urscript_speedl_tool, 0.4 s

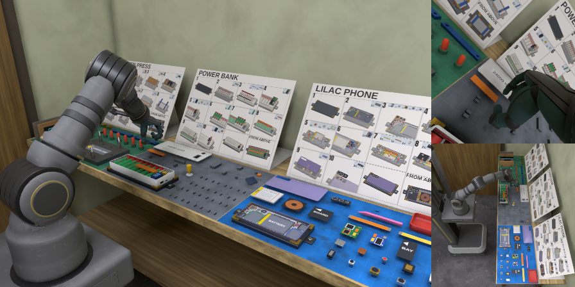R -220 432 1099, -1 100 0, 63 0 78, 14, tips 14 20 90, 14 58 91, 5 37 62. Base. Camera 494, -1 37 93, 100 2 0

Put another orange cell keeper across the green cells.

speedl(in_tool([0.037, 0.043, 0.080, 0.00, -0.02, -0.01]), a=5)
rq_move(211)
set_thumb([0.000, 0.000, 0.000])
set_index([0.000, 0.000, 0.000])
set_middle([0.000, 0.000, 0.000])
set_base([0.000, 0.000, 0.000])
